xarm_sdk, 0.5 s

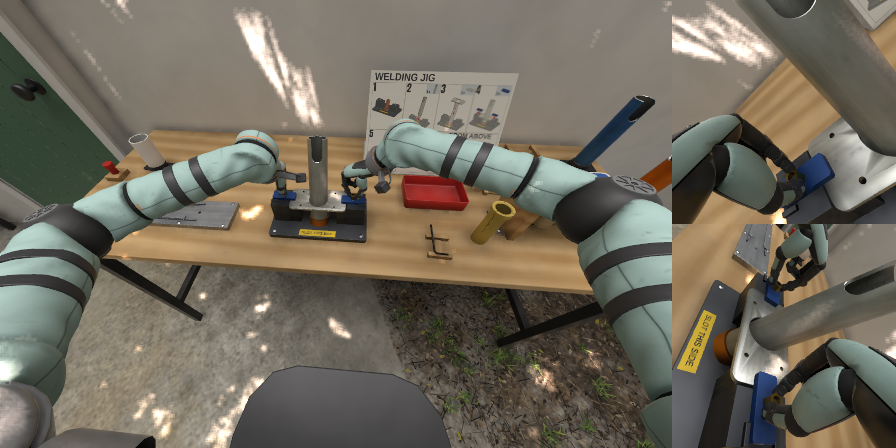R 570 0 923, -1 -1 -100, 49 87 -1, 1, tips 13 29 104, 13 50 105, 6 37 56. L 570 184 925, -1 1 -100, -99 -15 0, 1, tips 13 -30 103, 13 -50 104, 5 -37 58. Base. Head 5 45. Camera 144 7 1353, 61 6 -79, 8 -100 -1
right.set_servo_cartesian([570.2, -0.1, 923.5, -179.2, 0.1, 150.8])
right.set_gripper_position(13)
right.move_thumb(13.1, 29.5, 104.0)
right.move_index(13.4, 49.8, 104.9)
right.move_middle(5.5, 36.8, 56.1)
left.set_servo_cartesian([570.3, 184.0, 924.6, 179.7, 0.5, -81.4])
left.set_gripper_position(12)
left.move_thumb(13.1, -29.8, 103.4)
left.move_index(13.4, -50.4, 104.2)
left.move_middle(5.2, -36.7, 57.7)
base.move(0.0, 0.0, 0.0)
head.move(4.6, 44.7)

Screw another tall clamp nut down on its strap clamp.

right.set_servo_cartesian([570.1, 0.8, 923.8, -179.8, 0.1, 95.6])
right.set_gripper_position(0)
right.move_thumb(14.4, 41.9, 100.0)
right.move_index(15.3, 38.1, 100.8)
right.move_middle(5.5, 36.8, 53.4)
left.set_servo_cartesian([570.4, 184.3, 924.9, 179.8, 0.2, -138.6])
left.set_gripper_position(0)
left.move_thumb(13.9, -40.8, 99.2)
left.move_index(15.2, -39.6, 100.1)
left.move_middle(5.3, -36.8, 54.3)
head.move(4.5, 44.8)
